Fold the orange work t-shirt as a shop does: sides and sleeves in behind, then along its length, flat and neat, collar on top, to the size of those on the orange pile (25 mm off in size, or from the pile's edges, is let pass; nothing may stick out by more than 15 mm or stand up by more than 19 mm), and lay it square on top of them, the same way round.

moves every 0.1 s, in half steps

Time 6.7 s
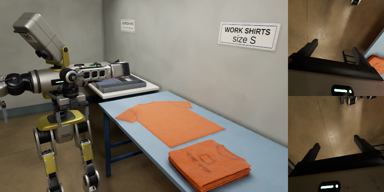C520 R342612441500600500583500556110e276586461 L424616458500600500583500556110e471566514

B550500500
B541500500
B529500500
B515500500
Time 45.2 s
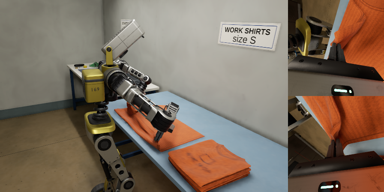C520 R520674518457586473588547509004e522614465 L475656627443575466560566546003e450597687

R493490495510486499500 L474458485491504507500
R491490495510488499500 L472460482491504507500
R491492493508488501500 L468464482493504505500
R491494495508486501500 L466470480493504505500
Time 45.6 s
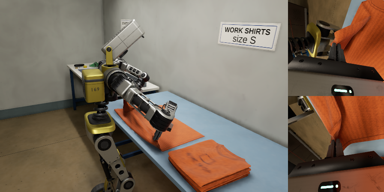C520 R518672517459588475586546521004e520611463 L468648623439571464558571540003e448594688

R491494495508486499500 L464476479493502505500
R491494495508488499500 L464480479493502505500
R491494495508490499500 L464482479493504505500
R491496495508490501500 L468484482493504505500
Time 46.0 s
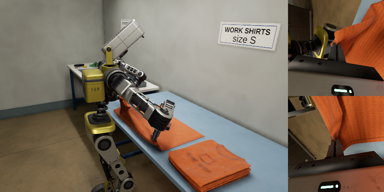C520 R516670516462590477585543531004e519609460 L461643619436567462557574535003e445594689

R491498495506490501500 L470488482494502503500
R493498495506492501500 L474490485496502503500
R495498495504494501500 L477492487496502503500
R498498498502496500500 L487494492
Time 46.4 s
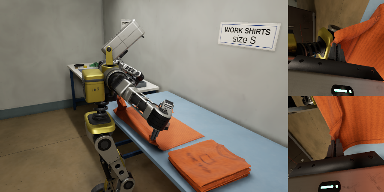C520 R514670515463590479582543537004e517608458 L455641616434564461555577532003e443594689

hold
L500500500
hold
hold
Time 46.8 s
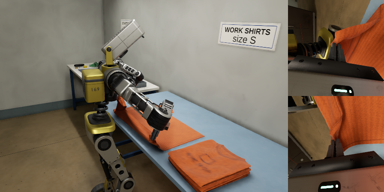C520 R514670515463590479582543538004e517608458 L455641616434564460555577532003e443594689

hold
hold
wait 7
R500502500498502500500 L504508502502500500500
R502504502496504499500 L507518505
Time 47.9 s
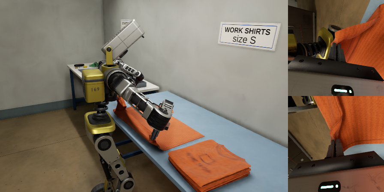C520 R514670515463590478583543537004e517608458 L456642616434564461555577533003e443595689

R506504503496506499500 L511522506502498498500
R506506503496508499500 L511526507504498497500
R506506503496508499500 L513528508
R506506503494508501500 L515530508504498499500e512500498
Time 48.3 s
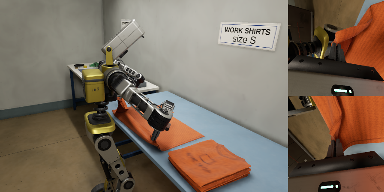C520 R515671516462590477584544531004e518609459 L458648617435566462556575535003e444596689

R508506503492508501500 L517532510504498497500e510502497
R508508503492510501500 L517534510504498497500
R507508505494510499500 L517536510504498499500
R507508505494510499500 L521536513504498497500
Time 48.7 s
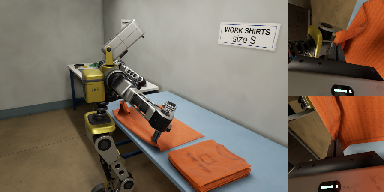C520 R517673516460588475586546522004e520611462 L462655620437568463556573538003e446598688

R507508505492510501500 L523536513504498497500
R507508505492512501500 L523534513504496497500
R508508503492510501500 L525534513504496497500
R508508503492510501500 L524534515506498497500
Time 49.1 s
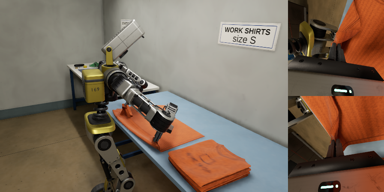C520 R519675517457586474587547513004e521614464 L467663622440571464557570542003e449600687

R509508505492512499500 L524534515506498497500
R507508505492510499500 L524530515504498497500
R506508503492510501500 L526528515504498497500
R506508503494510501500 L526528514504498499500
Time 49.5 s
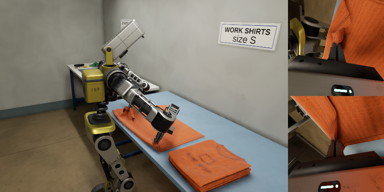C520 R520676518455585472588548503004e522615467 L472670626442573466558568546003e451603686

R508508503494510501500 L525526513504498499500
R506508503494510501500 L522522515504498497500
R505506505494508499500 L523520513504498497500e513500496
R503506504494506499500 L521518513504498499500e515496496
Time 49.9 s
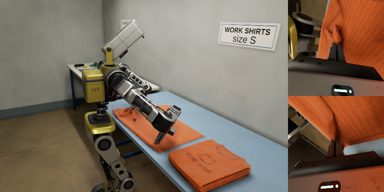C520 R521678519452583471587548494004e523617469 L477675629443575467558565548003e455604684

R504506502496506499500 L519516510504498499500e511502495
R504504501496506499500 L515514508502498498500e506504497
R502502500498504500500 L507508505
hold
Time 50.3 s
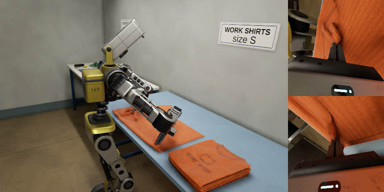C520 R522679519451582471587548490004e524618470 L481678631444576468558564550003e457604684

hold
R500500500 L500500500
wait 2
R502500502498500502500 L504500502
R506500503498500504500e511496511 L507502505500500502500
R508500503497500506500e513492512 L511502507497500506500
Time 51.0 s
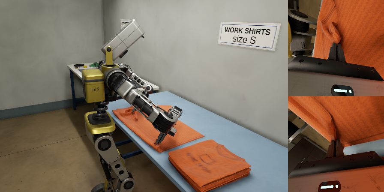C520 R523679520450581470586549489004e525617471 L481678631444576467558564550003e457605683

R508500503497500506500e513494512 L513502510497500506500
R506500503497500508500e512496514 L513502510497498506500
R508498503497500508500e512496514 L511500509497498506500
R508500503495500505500e512496514 L511500507498500504500
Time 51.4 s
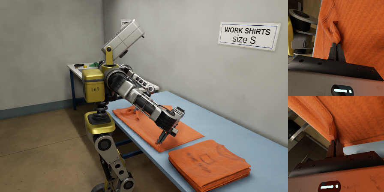C520 R524679520446578468584553488004e527616474 L484678633441572465554568549003e460606682

R506500503e511494511 L509502505498500504500
hold
hold
L500500500
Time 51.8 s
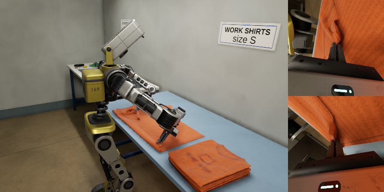C520 R525679521445577467583554488004e529615475 L485678634439571464553570548003e461606681

hold
R500500500500502502500
hold
R500500500500500500526 L500500500500500500527
R500500502 L502500502
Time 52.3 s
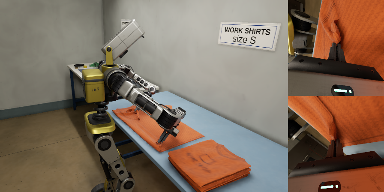C520 R525679521444577468583555487009e529616475 L485678634439571464553570548011e461606681

R501500504e505494505 L504500502
R503498504e509490507 L506498503
R505498507e509490507 L508498503
R505498507 L508498503
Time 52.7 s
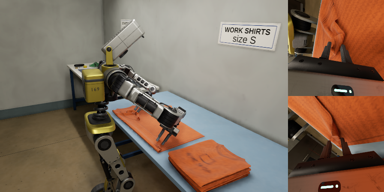C520 R526679522445577468583555487030e530614476 L486678635439571464553570548030e461606681

R505498507 L507498505
R503498506 L505498505
R501498504 L504498502
R502498502
